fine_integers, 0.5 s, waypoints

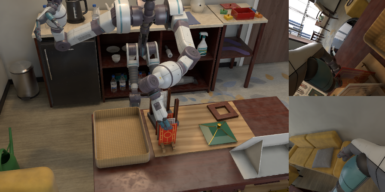R 394 -653 1257, 75 33 -58, 18 -94 -29, 119, tips 21 -14 152, 30 130 154, 6 130 155. L 969 -44 939, 0 48 -88, -100 0 0, 1, tips 21 -46 154, 34 -67 155, 9 -67 155. Base. Camera 2075 -375 2015, -78 14 -61, 17 99 1
39377,-65302,125715,-25164,-569,-12093,11900,2130,-1356,15192,2995,12958,15361,574,13026,15452,96901,-4450,93862,-19370,19413,4940,87,2141,-4568,15360,3417,-6693,15512,927,-6697,15493,0,0,0

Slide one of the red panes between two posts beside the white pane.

39359,-65304,125686,-25209,-575,-12065,11900,2125,-1353,15192,2996,12954,15362,572,13023,15453,96903,-4472,97758,-19427,19342,5045,0,2453,-7132,14314,3141,-5578,14970,797,-5567,14858,-33,1,-2
